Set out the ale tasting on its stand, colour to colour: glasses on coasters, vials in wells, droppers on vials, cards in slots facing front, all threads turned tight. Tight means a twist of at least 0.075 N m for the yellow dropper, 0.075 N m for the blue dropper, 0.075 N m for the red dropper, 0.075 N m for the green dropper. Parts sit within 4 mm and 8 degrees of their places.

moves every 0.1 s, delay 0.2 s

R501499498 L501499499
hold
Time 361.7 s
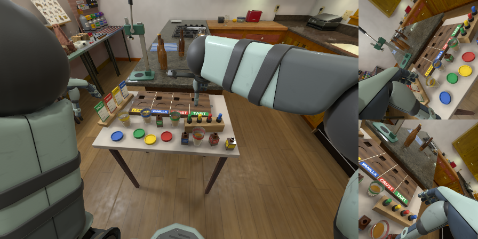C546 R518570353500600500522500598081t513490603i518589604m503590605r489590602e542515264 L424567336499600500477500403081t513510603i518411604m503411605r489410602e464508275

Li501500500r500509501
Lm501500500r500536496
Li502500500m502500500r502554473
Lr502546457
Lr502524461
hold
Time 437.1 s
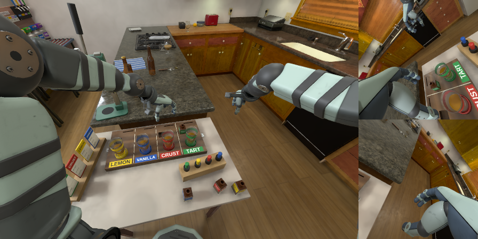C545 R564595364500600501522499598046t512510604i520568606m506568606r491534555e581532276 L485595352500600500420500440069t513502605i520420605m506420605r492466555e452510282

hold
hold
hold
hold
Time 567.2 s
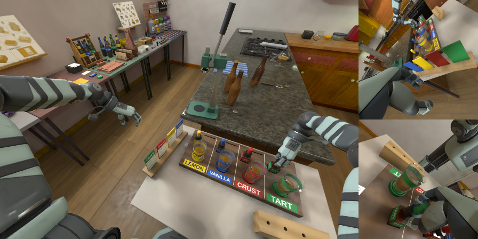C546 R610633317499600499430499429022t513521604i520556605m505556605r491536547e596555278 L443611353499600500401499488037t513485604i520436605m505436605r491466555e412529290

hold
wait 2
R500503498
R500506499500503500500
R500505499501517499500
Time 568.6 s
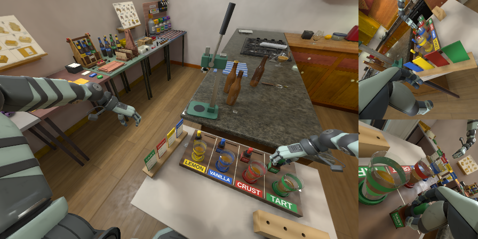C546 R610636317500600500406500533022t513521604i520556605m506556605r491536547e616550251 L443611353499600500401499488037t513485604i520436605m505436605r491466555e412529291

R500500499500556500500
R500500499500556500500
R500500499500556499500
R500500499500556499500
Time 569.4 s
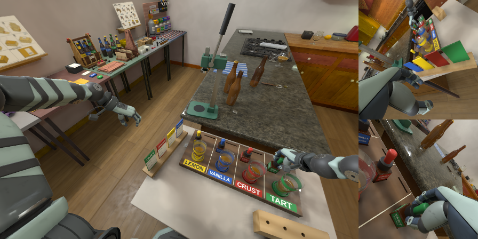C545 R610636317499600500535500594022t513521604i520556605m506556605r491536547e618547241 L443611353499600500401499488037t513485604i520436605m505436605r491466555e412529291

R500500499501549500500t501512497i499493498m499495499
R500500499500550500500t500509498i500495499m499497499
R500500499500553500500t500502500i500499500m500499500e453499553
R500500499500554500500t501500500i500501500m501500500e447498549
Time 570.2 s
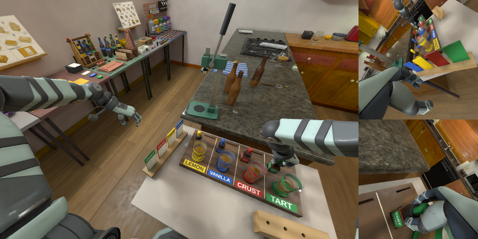C546 R610636317500600500598500479026t513519605i520558606m506557605r491536547e585542279 L444611353499600500401499488037t513485604i520436605m505436605r491466555e413529290

R501499498501502501500t500495500i500506500m499507500r500499503
R502499498500490500500r500498505
R502498499500477500500t500498500m499504500r500498506
R501499499500465500500m500501500r500499505
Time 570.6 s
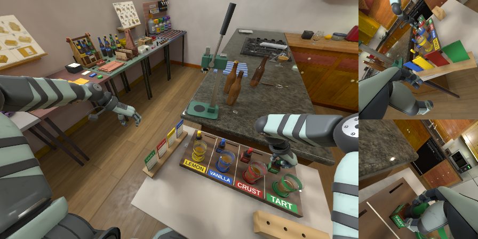C546 R610636317500600501593500463031t513517605i520561606m506561605r491536547e582542281 L444611353499600500401499488037t513485604i520436605m505436605r491466555e413529290

R500500499500456501500t499500500r500500504
R500500499500450501500
R500499499501448500500
R500499498501448500500e541495457
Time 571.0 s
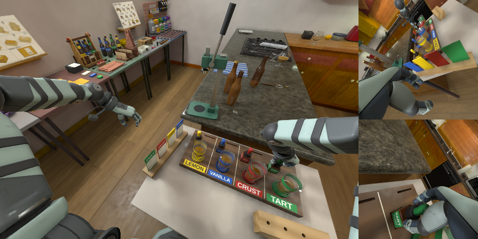C546 R610636317500600500598500517037t513515605i520564606m505565605r491534554e589534271 L444611353499600500401499488037t513485604i520436605m505436605r491466555e413529290

R501499498500450500500
R501500499500451500500
R501500500500451500500
R500499500500450500500
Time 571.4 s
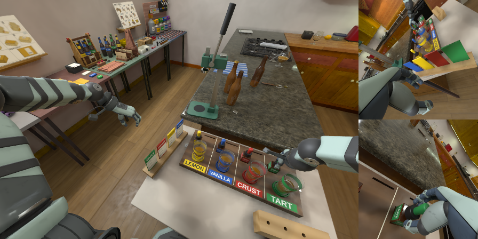C546 R610636317500600500562500579037t512515605i520564606m505565605r491534555e605533253 L443611353499600500401499488037t513485604i520436605m505436605r491466555e412529291

R499499500500448500500
R499499500501447500500
R500499499501446500500
R500499499500447500500
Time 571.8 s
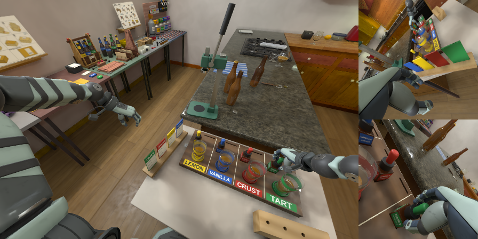C545 R610636318500600500494500600037t512515605i520564606m505565605r491534555e613538243 L443611353499600500401499488037t513485604i520436605m505436605r491466555e412529291

R499500499500447500500
R498500499500447501500
R499499498500447501500
R499499498500447500500
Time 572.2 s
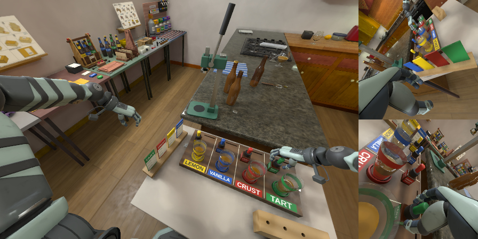C546 R610636318501600501434500575037t512515605i520564606m505564605r491534555e613542249 L443611353499600500401499488037t513485604i520436605m505436605r491466555e412529291

R499499498500447500500
R499499498499448500500
R499499498499448500500
R499500498500447500500
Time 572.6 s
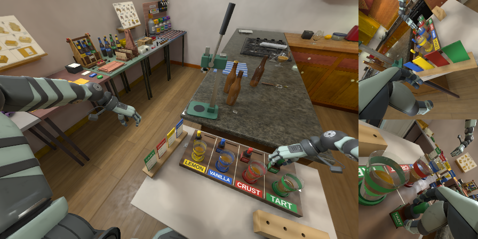C546 R610636317500600501400500507037t512515605i520564606m505564605r491534555e609551263 L443611353499600500401499488037t513485604i520436605m505436605r491466555e412529291

R499500498500448500500e475518529
R499499498500448500500
R499498498500448500500
R499499498500449500500t500502500i500498500m500498500
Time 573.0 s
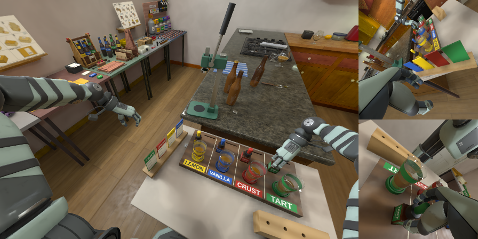C546 R610636317500600501423500437037t512515605i520564606m505564605r491534555e600560275 L443611353499600500401499488037t513485604i520436605m505436605r491466555e412529290

R500499498500454499500t500505500i500494500m500495500e474508518
R500500498500461500500t500506500m500495500
R500500498500476500500t500505500i500494500m500495500
Rt500505500i500495500m500494500
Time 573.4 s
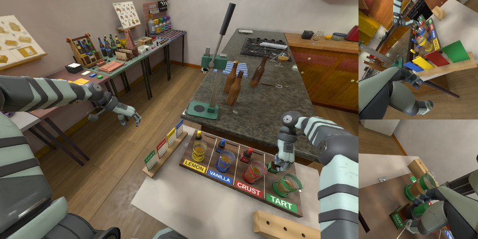C546 R610636317500600501492501400031t512517605i520560606m505562605r491534555e587563285 L443611353499600500401499488037t513485604i520436605m505436605r491466555e413529290

R500499498500499500500t500505500i500496500m500494500
Rt500504499m500499499
Rt501510497i499495498m500497498r500500498
Rt502517495i499492497m500494497
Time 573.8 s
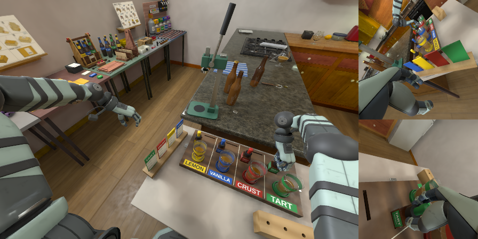C546 R610636317500600500506500400024t512520605i520556606m505557606r491534555e585564286 L443611353499600500401499488037t513485604i520436605m505436605r491466555e412529290

Rt502517495m499493497r500500497
Rt502517495i498490497m499491497
R500499497500507500500r500500498
R500500497500522500500r500500498
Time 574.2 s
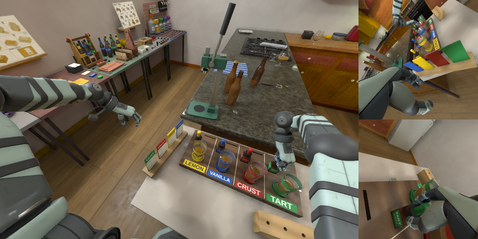C546 R610636317500600500506500400022t513522604i521556605m505557605r491534553e585564286 L443611353499600500401499488037t513485604i520436605m505436605r491466555e412529290

R500500498501538500500r500500498
R500500498501548500500
R500500498500552500500t501517495r500501498
R500500498500554500500
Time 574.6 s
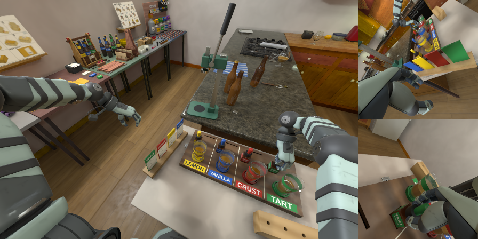C546 R610636317500600500477500403021t513522604i520556605m505557605r491534551e590563283 L443611353499600500401499488037t513485604i520436605m505436605r491466555e413529290

R500499498500555500500
R500499499500554500500m500493498r500501498
R499499499500554500500
R499499499501554499500
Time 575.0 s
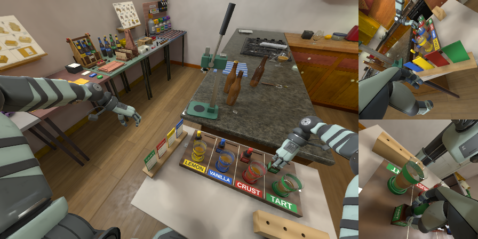C546 R610636317500600500411500455021t512522604i520556605m505557605r491535549e604557271 L443611353499600500401499488037t513485604i520436605m505436605r491466555e412529290

R500500499501554499500
R500500499501554500500
R500500499500554500500
R500500499500554500500e510483465
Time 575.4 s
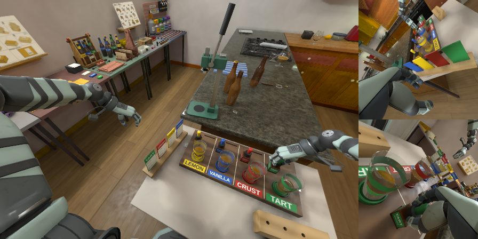C546 R610636317501600500402500522021t512522604i520556605m505557605r491536547e610549261 L443611353499600500401499488037t513485604i520436605m505436605r491466555e412529291

R500499500500554500500
R500500500500554499500
R500500500500554499500
R500500499501554499500
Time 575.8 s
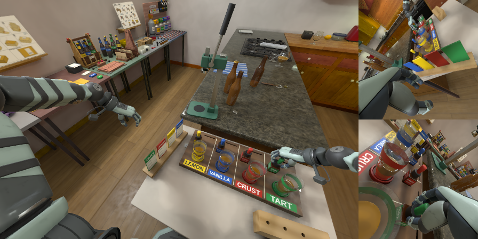C546 R610636317499600500447500585021t512522604i520556605m504557605r491536547e614541246 L443611353499600500401499488037t513485604i520436605m505436605r491466555e412529291

R501499499501554499500
R501500500500552500500e481491527
R501500500500550500500
R501500499500550499500
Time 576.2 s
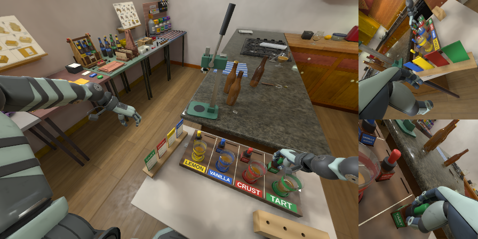C545 R610637317500600500521500598021t512522604i520556605m504557605r491536547e611535246 L443611353499600500401499488037t513485604i520436605m505436605r491466555e412529291

R501500499500550499500t502513497i499493498m500494498e462500549
R500500499500552500500t501504499i500498499m500498499
R501500499501553500500t500499500i500501500m500501500
R501499498501549499500
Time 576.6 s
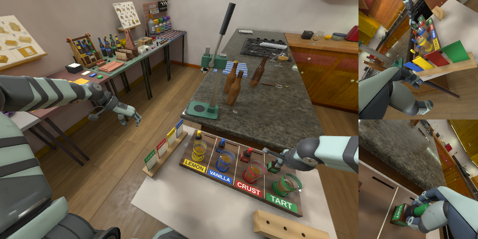C546 R610637317500600500585500552022t512522604i520556605m504557605r491536547e595534267 L444611353499600500401499488037t513485604i520436605m505436605r491466555e413529291

R501499498500541499500i500501500m500501500
R501500498500529500500t500499500i500501500m500501500
R501500498500516500500t500497500i500503500m500503500
R501499498500503500500t501494500i500507500m500506500r500499502
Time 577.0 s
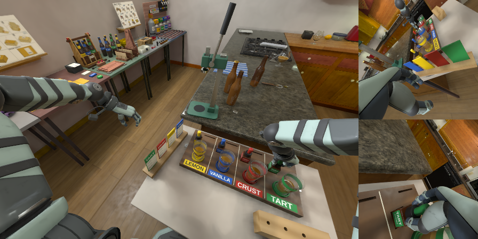C546 R610637317500600500600500496025t512520604i520557605m504558605r491536547e586538276 L444611353499600500401499488037t513485604i520436605m505436605r491466555e413529290

R501499499500492500500m500505500r500499504
R501499499500479500500i500504500m501503500r500499504
R501499498500468500500t500499500r500499505
R501499498500458500500r500499504e524487475
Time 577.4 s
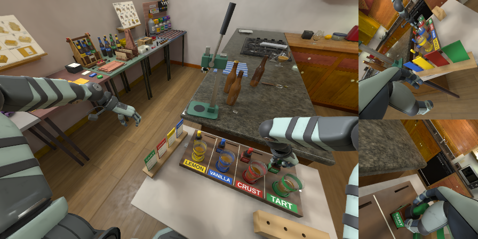C546 R610637317500600500600500490036t512515604i520564605m505564605r491535550e586538276 L443611353499600500401499488037t513485604i520436605m505436605r491466555e412529290

R501500499501452501500r500499504
R500500499501450501500
R500500499500450500500e533495458
R500499499500450500500e528498460
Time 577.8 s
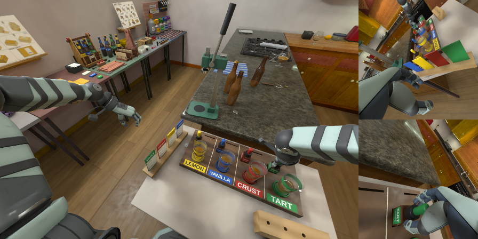C546 R611637317500600500591500542037t512515604i520564605m505564605r491534554e594534267 L444611353500600500401499488037t513485604i520436605m505436605r491466555e413529290

R500499499500449500500
R500499499500448500500
R500499500500448500500
R500499500501447501500
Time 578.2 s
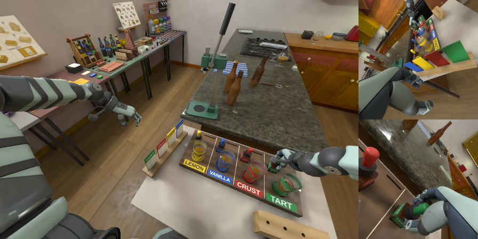C546 R610637317500600500533500594037t512515604i520564605m505564605r491533555e609534247 L443611353499600500401499488037t513485604i520436605m505436605r491466555e412529291

R500499500501447501500
R500500499500447500500
R499499499500447499500
R498499498500447500500
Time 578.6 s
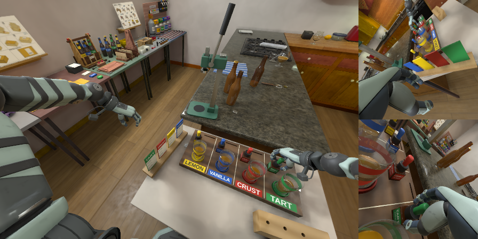C546 R610636318500600501459499591037t512515604i520564605m505564605r491533555e613540247 L443611353499600500401499488037t513485604i520436605m505436605r491466555e412529291

R499499498500447500500
R499500498500448500500
R499500498499448500500
R499500498499448500500
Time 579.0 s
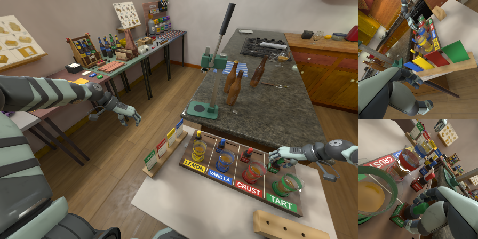C546 R611636317501600501407500537037t512515604i520564605m505564605r491533555e610548260 L443611353499600500401499488037t513485604i520436605m505436605r491466555e412529291

R499499498499448501500
R499499498500448501500e479524530
R499499498500448500500
R499498498500448500500
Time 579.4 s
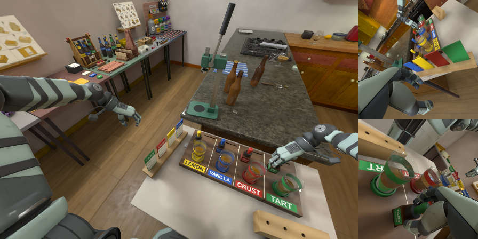C546 R610637317500600500407500463037t512515604i520564605m505564605r491533555e603559272 L443611353499600500401499488037t513485604i520436605m505436605r491466555e412529290

R499499498500448499500t500501500i500499500m500499500
R500500498500453500500t500505500i500496500m500495500
R500499498500461500500i500495500
R500499498500475500500t500505500i500495500m500495500
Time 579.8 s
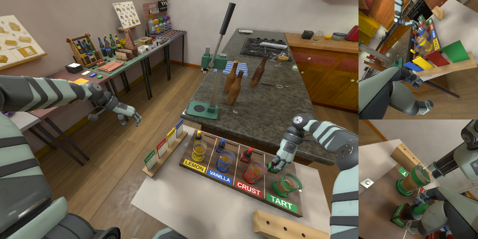C546 R610637317500600501449501414037t512515604i520564605m505564605r491533555e595562280 L443611353499600500401499488037t513485604i520436605m505436605r491466555e412529290

Rt500504500i500495500m500495500
Rt500504500i500495500m500496500
Rt500501500i500499500m500499500
Rt501507498i499498499m500497498r500500499
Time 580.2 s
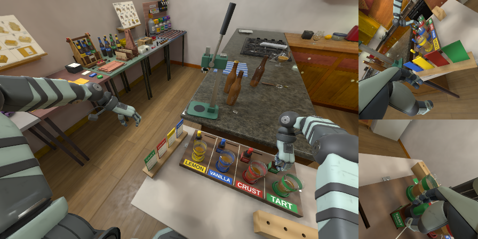C546 R610636317500600500486500401026t512520604i520559605m505558605r491533555e588562284 L443611353499600500401499488037t513485604i520436605m505436605r491466555e413529290

R500500498500500500500t502514496i499495498m500494497r500500497
R500500498500506500500t502517495i499493498m499492497
R500500498500522500500
R500500498500537500500i499492498m499492497r500500498
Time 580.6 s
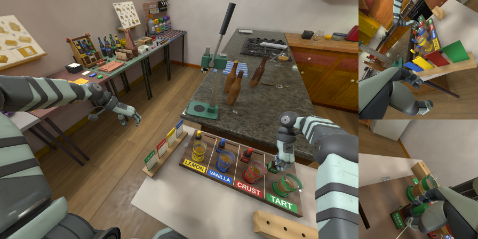C546 R610637317500600500486500401023t513521604i520557605m506557605r491534555e588562285 L443611353499600500401499488037t513485604i520436605m505436605r491466555e412529290

R500500498500548500500r500500498
R500500498500553500500r500500498
R500500498500555500500t501515496r500500498
R499500498500555499500
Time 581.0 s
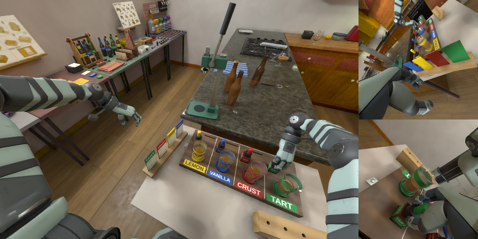C546 R610637317500600500443500418022t513522604i520557605m505556605r491534552e596562279 L443611353499600500401499488037t513485604i520436605m505436605r491466555e412529290

R499500499501555499500r500501498
R499500499501555500500
R500500499501555500500
R500500499500555500500r500501498
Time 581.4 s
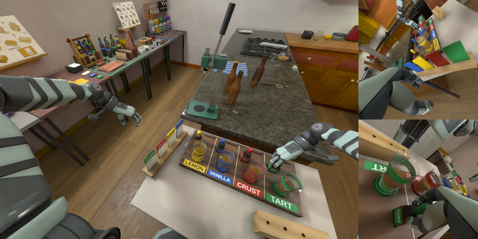C546 R610637317501600500401501484022t512522604i520556605m504556604r491534550e606554268 L443611353499600500401499488037t513485604i520436605m505436605r491466555e412529290

R500500500500555500500
R500500500501555500500
R500500500501555500500
R500500499500554500500e503488478
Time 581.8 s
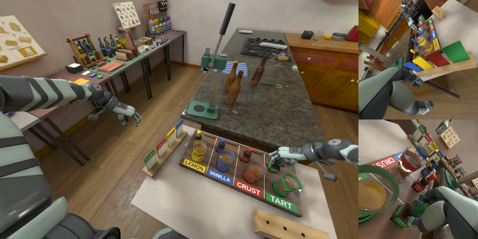C546 R610637317500600500426500567022t512522604i520556605m504556604r491535547e613543249 L443611353499600500401499488037t513485604i520436605m505436605r491466555e412529291

R500500500500551499500
R500500500500547499500
R501499500500543499500
R501500500501539499500t506515496r500501500
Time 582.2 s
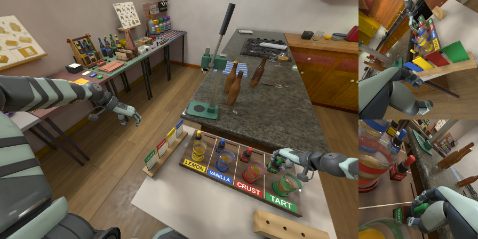C545 R610637317499600500484500599022t510522604i520556605m505557605r491535547e614539243 L443611353499600500401499488037t513485604i520436605m505436605r491466555e412529291

R502500499501536500500t509516496
R501499499501534500500t506509498i499497499m500495499
R502499499500531500500t502501500i499500500m500499500r500499500e480496528
R502499499500527500500t502499500i499501500m500501500r500499500
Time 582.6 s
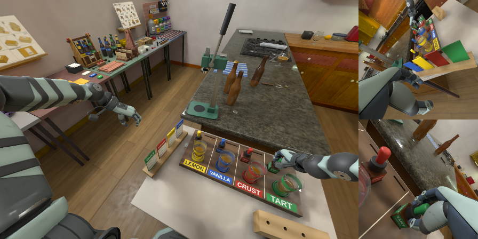C546 R610637317500600501545499589020t505523603i521555604m505557605r491536547e606534252 L444611353499600500401499488037t513485604i520436605m505436605r491466555e413529291

R500499499500523500500t502498500i500501500
R499500499500519500500i500501500m500502500
R499499499500514500500t502498500i500501500m500502500
R500499499500509500500t502496500i500504500m500505500
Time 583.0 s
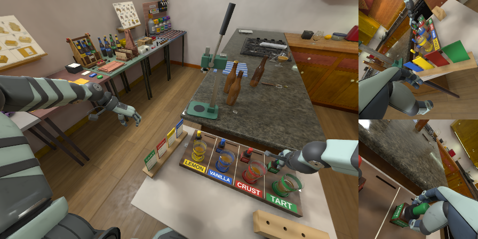C546 R610637317500600501574499568024t505521603i521557605m505558605r491535547e599533261 L443611353499600500401499488037t513485604i520436605m505436605r491466555e412529291

Rt504493501i499507500m500505500r500499503
Rt505495501i499506500r500499504
Ri499503500r500499505
Rt503500500r500499505
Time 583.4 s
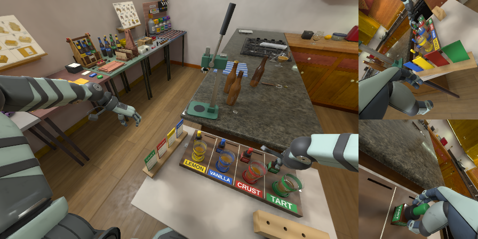C546 R610637317500600501581499559033t508516604i520562605m505562605r491535548e597533263 L444611353499600500401499488037t513485604i520436605m505436605r491466555e413529291

Rt502500500r500500504
Rr500500503
R500500500
Rm500501500r500500501
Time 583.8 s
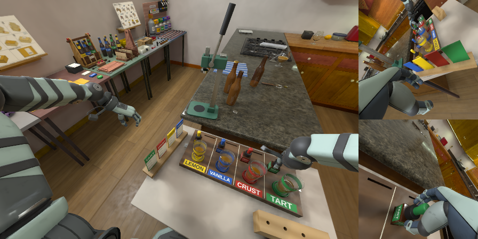C546 R610637317500600501581500559036t511515604i520564605m505563605r492534553e597533263 L443611353499600500401499488037t513485604i520436605m505436605r491466555e412529291

hold
R501500499
hold
R500499499
R500491499
R500479499t500501500
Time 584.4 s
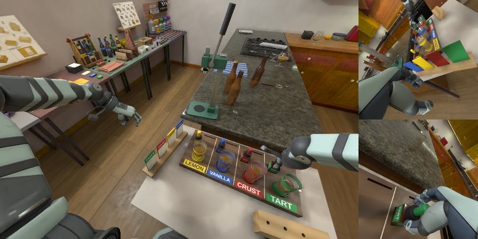C546 R610637317500600501580500559037t512515604i520564605m505564605r491534555e597533263 L443611353499600500401499488037t513485604i520436605m505436605r491466555e412529291

R500464498t500504500i500497500m500496500
R498452498500499500500t500505500i500496500
R482460504500492500500m500496500
R461477511501482499500t501501500i500500501m501500500
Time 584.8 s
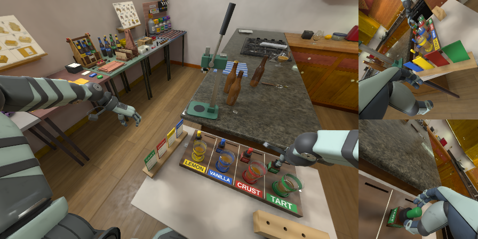C546 R610627317500600501580499559034t512516604i520562605m505563605r491534555e595525256 L443611353499600500401499488037t513485604i520436605m505436605r491466555e412529290

R447491515501476499500t501506499i500498500m500497499r500500499e488494504
R444496516501475499500t500501500i500499500m500498500r500500501e488497508
R444498516501475499500t500502500i500498500r501500500e488499511
R444498515502475499500t500498501i501500500m500501501r500500501
